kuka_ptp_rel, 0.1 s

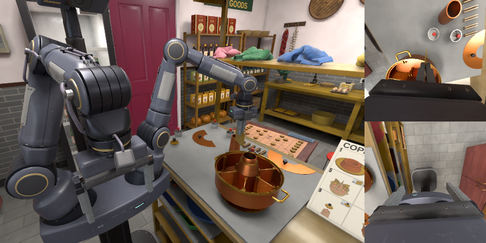R joints 91 -42 99 92 22 84 6, 375 -39 1172, 0 0 -100, 0 -100 0, 110. L joints 103 1 49 95 -14 68 106, 244 550 1088, 0 1 -100, 41 91 1, 2. Torso joints 562. Base. Camera 664 -105 1458, -73 56 -40, 61 79 -1

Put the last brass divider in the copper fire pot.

L: PTP_REL {A1 -0.91, A2 -2.25, A3 0.37, A4 2.10, A5 1.27, A6 -0.36, A7 5.16}
L: GRIP(0.3)
